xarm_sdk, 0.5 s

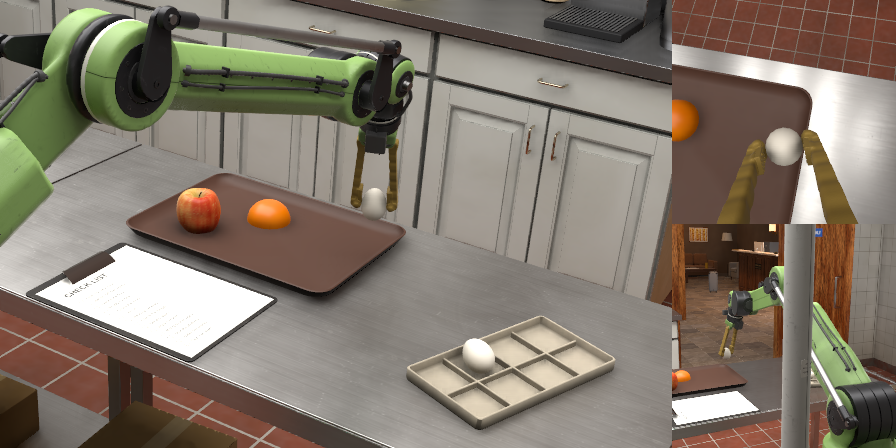R 1101 -69 107, 29 12 -95, 39 -92 0, 41. Camera -419 -840 867, 79 44 -43, 51 -86 7
arm.set_servo_cartesian([1101.1, -69.0, 106.5, 179.8, -18.1, 23.1])
arm.set_gripper_position(365)

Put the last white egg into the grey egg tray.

arm.set_servo_cartesian([1100.8, -71.3, 115.1, 179.7, -18.3, 23.1])
arm.set_gripper_position(324)
